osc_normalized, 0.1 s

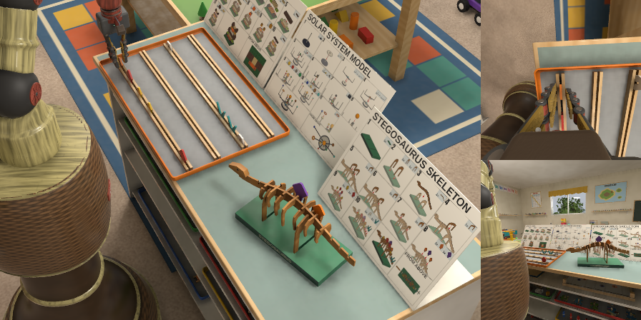R 213 561 48, 0 0 -100, 92 39 0, 20. Camera 462 -1217 1466, 5 67 -74, 100 -9 -1

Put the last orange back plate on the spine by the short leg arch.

[0.000, 0.000, 0.000, 0.000, 0.000, 0.000, 1.00]
